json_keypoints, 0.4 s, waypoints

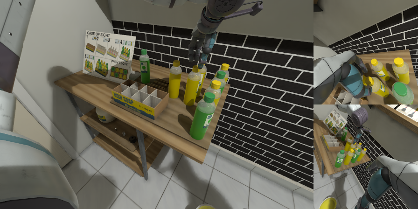R 576 -159 343, 0 0 -100, 77 64 0, 119, tips 21 -14 152, 30 130 154, 6 130 155. L 758 262 242, 0 1 -100, -69 -72 -1, 47, tips 22 -24 153, 30 -92 154, 6 -92 154. Base. Camera 244 55 451, 58 49 -65, 65 -76 0
{"right": {"points": [576.0, -158.5, 463.0, 522.6, -203.2, 343.0, 629.1, -113.9, 342.9], "thumb": [21.3, -13.6, 151.9], "index": [29.9, 129.6, 153.6], "middle": [5.8, 130.3, 154.5]}, "left": {"points": [758.6, 260.8, 361.6, 735.0, 237.7, 241.5, 781.3, 286.4, 241.8], "thumb": [21.5, -24.5, 152.8], "index": [29.7, -91.9, 154.4], "middle": [5.7, -92.4, 154.2]}, "base": [0.0, 0.0, 0.000]}

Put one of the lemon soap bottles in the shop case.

{"right": {"points": [576.3, -158.3, 462.7, 522.9, -203.0, 342.8, 629.5, -113.7, 342.6], "thumb": [21.2, -13.5, 151.9], "index": [30.0, 129.5, 153.6], "middle": [5.7, 130.2, 154.5]}, "left": {"points": [756.5, 261.8, 335.9, 733.6, 239.5, 215.8, 778.5, 286.7, 216.1], "thumb": [21.6, -27.5, 153.1], "index": [29.7, -90.5, 154.4], "middle": [5.7, -91.9, 154.1]}, "base": [0.2, 0.0, 0.000]}
